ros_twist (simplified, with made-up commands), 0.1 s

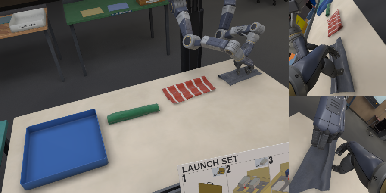R 591 2 56, -6 0 -100, 10 99 0, 42, tips 15 18 124, 23 75 125, 6 75 125, -10 40 66, -21 39 60. L 496 49 57, 5 2 -100, -28 96 0, 42, tips 15 -18 124, 23 -75 125, 6 -75 126, -10 -40 66, -21 -39 60. Base. Camera 1662 -906 916, -77 19 -60, 31 95 -10

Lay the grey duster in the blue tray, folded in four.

right_twist: {linear: {x: -0.035, y: 0.075, z: -0.089}, angular: {x: -0.01, y: 0.01, z: 0.58}}
right_gripper: {position: 0.041}
right_thumb: {thumb_x: 0.000, thumb_y: 0.000, thumb_z: 0.000}
right_index: {index_x: 0.000, index_y: 0.000, index_z: 0.000}
right_middle: {middle_x: 0.000, middle_y: 0.000, middle_z: 0.000}
right_ring: {ring_x: 0.000, ring_y: 0.000, ring_z: 0.000}
right_little: {little_x: 0.000, little_y: 0.000, little_z: 0.000}
left_twist: {linear: {x: 0.018, y: -0.082, z: -0.085}, angular: {x: 0.01, y: 0.01, z: -0.59}}
left_gripper: {position: 0.042}
left_thumb: {thumb_x: 0.000, thumb_y: 0.000, thumb_z: 0.000}
left_index: {index_x: 0.000, index_y: 0.000, index_z: 0.000}
left_middle: {middle_x: 0.000, middle_y: 0.000, middle_z: 0.000}
left_ring: {ring_x: 0.000, ring_y: 0.000, ring_z: 0.000}
left_little: {little_x: 0.000, little_y: 0.000, little_z: 0.000}
cmd_vel: {linear: {x: 0.000, y: 0.000}, angular: {z: 0.00}}
